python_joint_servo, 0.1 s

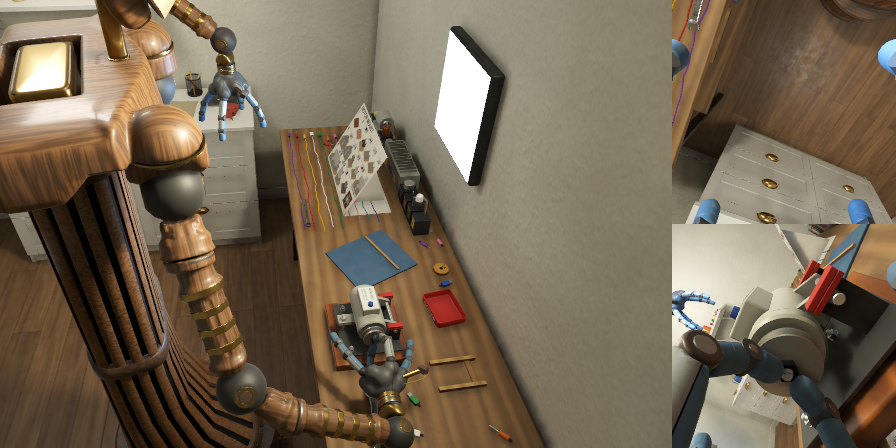R joints 87 32 -90 60 125 -93 83, 532 -309 929, 19 98 1, -31 7 -95, 11, tips 0 -14 165, 116 0 177, 5 16 165, -123 0 174. L joints 107 124 -111 139 100 -52 83, 328 529 1216, 0 0 -100, -49 -87 0, 195, tips 0 110 179, 110 0 179, 0 -110 179, -110 0 179. Torso joints 534. Base. Camera 76 -1170 2166, 27 72 -64, 94 -34 2
right.servo_j([1.517, 0.562, -1.575, 1.048, 2.189, -1.619, 1.454])
right.gripper.move(0.011)
right.move_thumb(0.000, -0.014, 0.165)
right.move_index(0.116, 0.000, 0.177)
right.move_middle(0.005, 0.016, 0.165)
right.move_ring(-0.123, 0.000, 0.174)
left.servo_j([1.863, 2.164, -1.944, 2.427, 1.752, -0.900, 1.448])
left.gripper.move(0.195)
left.move_thumb(0.000, 0.110, 0.179)
left.move_index(0.110, 0.000, 0.179)
left.move_middle(0.000, -0.110, 0.179)
left.move_ring(-0.110, 0.000, 0.179)
torso.move(0.534)
base.move(0.000, 0.000, 0.000)

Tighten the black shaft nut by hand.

right.servo_j([1.509, 0.568, -1.581, 1.042, 2.197, -1.610, 1.542])
right.gripper.move(0.000)
right.move_thumb(0.000, 0.013, 0.137)
right.move_middle(-0.001, -0.023, 0.122)
right.move_ring(-0.121, 0.000, 0.175)
left.servo_j([1.861, 2.163, -1.944, 2.425, 1.753, -0.901, 1.449])
